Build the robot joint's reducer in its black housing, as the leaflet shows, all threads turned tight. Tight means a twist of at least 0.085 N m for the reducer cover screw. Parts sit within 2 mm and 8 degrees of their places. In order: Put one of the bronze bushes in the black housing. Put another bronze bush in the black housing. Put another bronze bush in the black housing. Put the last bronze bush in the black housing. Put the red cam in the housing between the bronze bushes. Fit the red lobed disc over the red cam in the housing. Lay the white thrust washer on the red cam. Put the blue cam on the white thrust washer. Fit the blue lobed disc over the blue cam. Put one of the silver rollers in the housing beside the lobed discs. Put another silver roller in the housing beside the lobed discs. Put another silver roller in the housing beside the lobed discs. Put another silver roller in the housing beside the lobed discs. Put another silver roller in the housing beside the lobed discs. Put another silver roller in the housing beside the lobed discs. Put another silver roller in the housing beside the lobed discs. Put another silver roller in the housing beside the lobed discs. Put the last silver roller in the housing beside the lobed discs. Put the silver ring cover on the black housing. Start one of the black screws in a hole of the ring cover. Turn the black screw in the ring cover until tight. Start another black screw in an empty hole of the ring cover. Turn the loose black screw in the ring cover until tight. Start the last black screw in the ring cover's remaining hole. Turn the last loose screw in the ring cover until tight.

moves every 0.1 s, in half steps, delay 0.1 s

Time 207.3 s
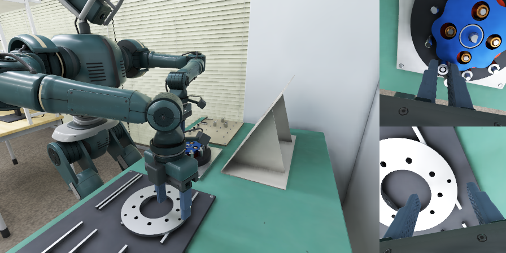C521 R486584341500600499574499432065e412514346 L486582427498600501453500412014e506517499

hold
L500500500
hold
L500500500502500500510
L500500500502500500507
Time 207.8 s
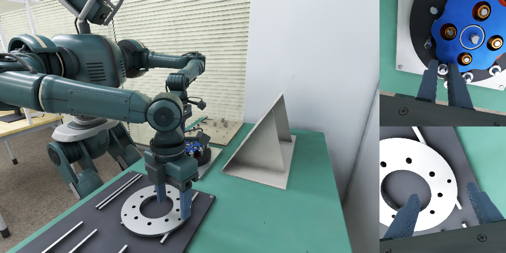C521 R486584341500600499574499432065e412514346 L486583427498600501453500412014e506518499

hold
hold
L500498500
L500488500
L503476505
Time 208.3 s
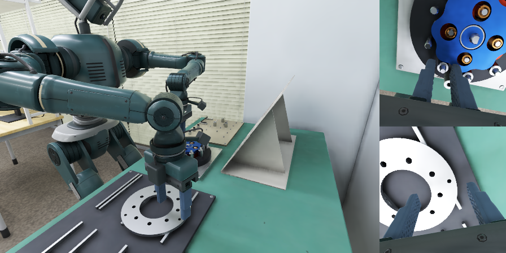C521 R486584341500600499574499432065e412514346 L486583427498600502453501412021e506518498

L519470530
L538472561
L552482584498500500500
L559494593
